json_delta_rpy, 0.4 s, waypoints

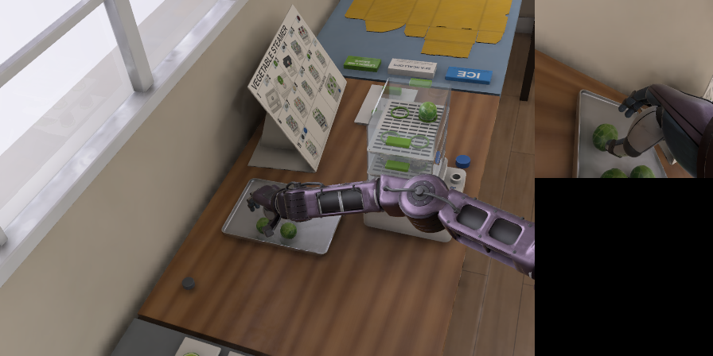R 757 -266 60, 29 -12 -95, 88 -36 31, 45, tips 13 11 104, 20 68 105, 5 68 105, -9 34 56, -18 33 50. Base. Camera 151 486 1057, 45 -59 -67, -85 -50 -13

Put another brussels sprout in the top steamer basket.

{"arm": {"position": {"x": 0.4, "y": 0.5, "z": -31.3}, "thumb": {"thumb_x": 0.1, "thumb_y": 0.1, "thumb_z": 0.0}, "index": {"index_x": 0.0, "index_y": 0.2, "index_z": 0.0}, "middle": {"middle_x": 0.0, "middle_y": 0.1, "middle_z": 0.0}, "ring": {"ring_x": -0.2, "ring_y": 0.1, "ring_z": -0.8}, "little": {"little_x": 0.2, "little_y": -0.1, "little_z": 0.1}}, "base": {"forward": -0.3, "left": 0.1, "turn_left": 0.0}}
